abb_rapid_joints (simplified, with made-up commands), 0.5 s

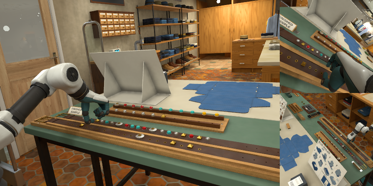R joints -6 18 122 10 -79 15, 403 -298 47, 0 0 -100, 99 -10 0, 9, tips 17 30 107, 18 64 108, 6 43 74, -10 41 66, -21 39 59. Torso joints 418. Base. Camera -118 -832 343, 81 52 -27, 51 -85 -10
MoveAbsJ [-6.0,17.7,122.3,9.6,-78.7,15.0], v10, fine, tool0;
g_MoveTo 8.7;
Set_thumb [17.3,29.9,106.5];
Set_index [17.6,64.0,107.7];
Set_middle [6.5,43.2,74.3];
Set_ring [-9.7,40.5,65.8];
Set_little [-21.3,39.5,59.2];
Set_torso [418.4];
Set_base [0.0,0.0,0.0];

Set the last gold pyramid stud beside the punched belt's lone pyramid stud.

MoveAbsJ [5.0,30.6,105.2,24.9,-71.6,11.7], v300, fine, tool0;
g_MoveTo 8.8;
Set_thumb [16.9,30.0,107.0];
Set_index [17.4,63.9,107.6];
Set_middle [5.7,43.4,73.8];
Set_ring [-10.5,40.6,65.8];
Set_little [-21.0,39.5,59.1];
